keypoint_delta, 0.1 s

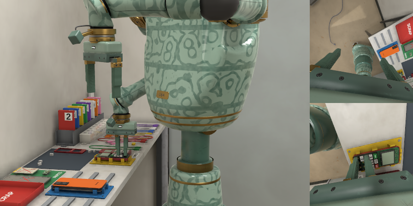R -129 459 1645, 0 100 -1, -98 0 17, 17. L -129 143 1082, 0 100 0, -61 0 79, 110. Base. Camera 503, 0 16 99, 100 0 0

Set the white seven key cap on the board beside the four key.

R498498501506500498493500500 L499500500500500500500500501 B500500500
